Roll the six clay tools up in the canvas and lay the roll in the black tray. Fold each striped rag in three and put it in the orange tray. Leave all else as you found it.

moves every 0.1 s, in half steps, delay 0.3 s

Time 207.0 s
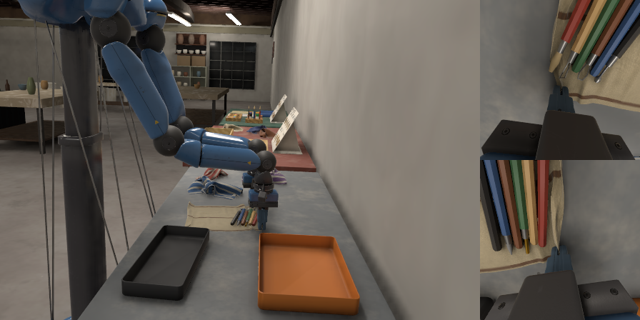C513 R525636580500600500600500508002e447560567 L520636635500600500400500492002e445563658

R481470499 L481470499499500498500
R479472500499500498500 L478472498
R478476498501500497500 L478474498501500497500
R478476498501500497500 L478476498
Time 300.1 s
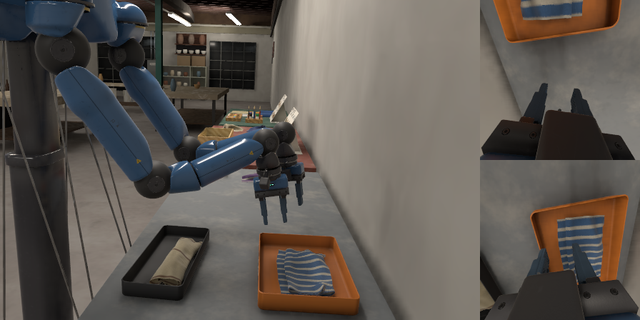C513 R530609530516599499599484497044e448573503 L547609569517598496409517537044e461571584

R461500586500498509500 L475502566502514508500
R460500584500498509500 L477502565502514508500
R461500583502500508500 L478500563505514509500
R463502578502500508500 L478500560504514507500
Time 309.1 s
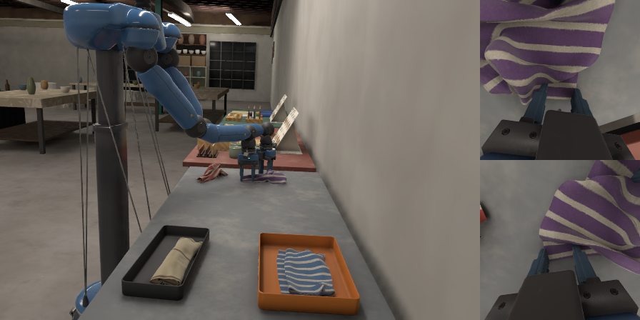C513 R515636729500600500600500504044e457564676 L539635759500600499427501568044e460576749

R504502500
R504502500500500500490 L501506497502500499487
R504502500500500500495 L503506496
R504502500500500500490 L503506496501500502483
R504502500500500500496
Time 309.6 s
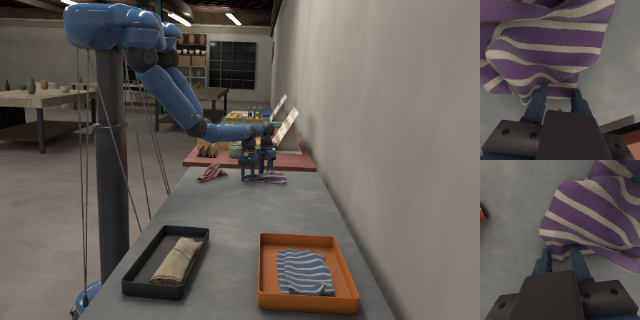C513 R516636729500600500600500504033e458563676 L539635759500600499427501568044e460576749

R504502500500500500497 L502506499501500502485
L502504499
R503502501500500500490 L502504499500500500493
R504502500500500500495
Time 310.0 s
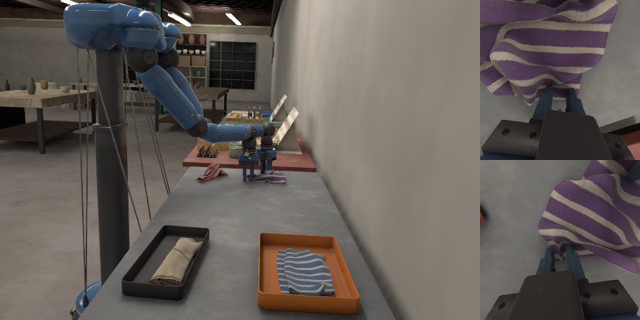C513 R517636729500600500600500504023e458563676 L540636759500600500427500568022e460576748

R504502500500500500497 L502504499501500502496
L501504497
R505502502500500500493 L501504497500500500494
R505502502500500500492 L503504496500500500495
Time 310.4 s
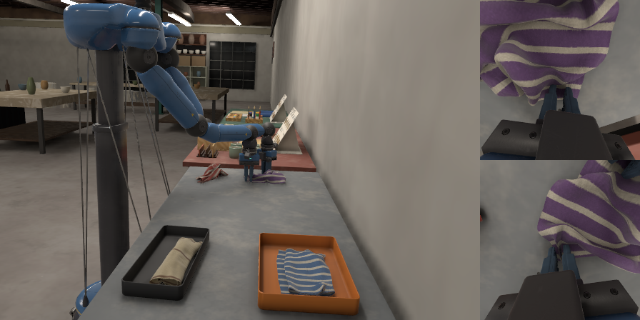C513 R517636729500600500600500504013e459563676 L540636758500600499427501568011e461576748

R504502500500500500493 L504504498
R504502500500500500495
L501504497
hold
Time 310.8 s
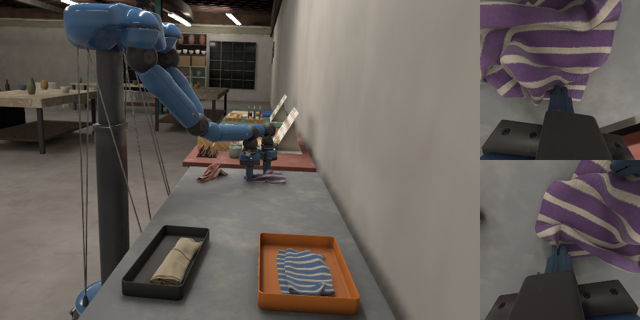C513 R518636729500600500600500505003e459562677 L541636758500600500427500568000e461575748

hold
hold
hold
hold
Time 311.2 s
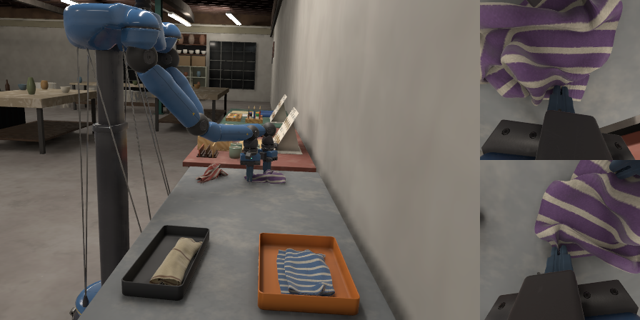C513 R518636729500600500600500505002e460561677 L541636758500600500427500568002e462575748

L500498500
L500492500500498500509
L499486503500496500500
L496482505500494500525
L493486508500490500500
L491494509499488498538
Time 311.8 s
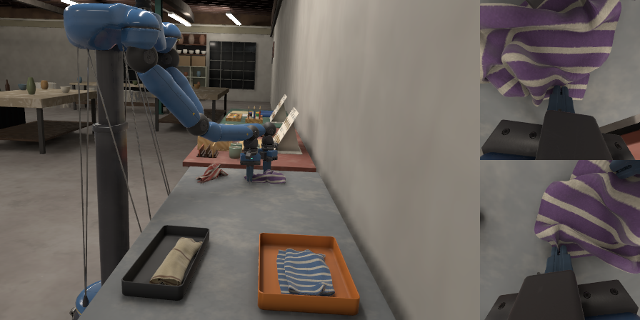C513 R518636729500600500600500505002e460561677 L541635758500600500427500568002e461575748

L490502510499488498500
L491506509499488498500
L494512506
L499518503500498500500
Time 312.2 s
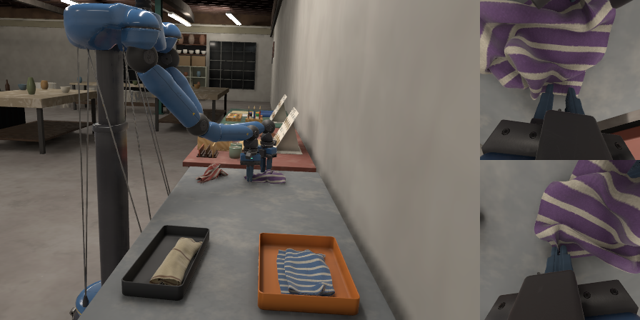C513 R518636729500600500600500505002e460561677 L539632759501600499422501563032e460576749

L501516502
L500510500
hold
hold
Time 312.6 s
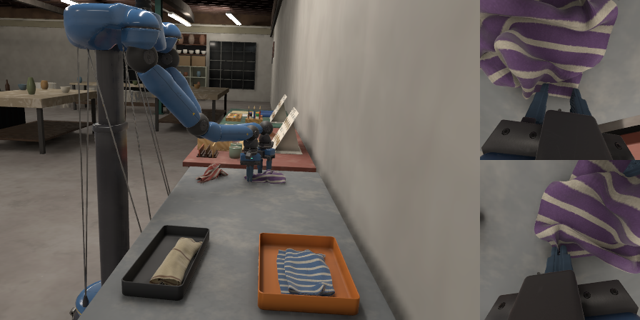C513 R518636729500600500600500505002e460561677 L538635761501600499419502558041e458577749

hold
L500504500500500500494
hold
L502504499
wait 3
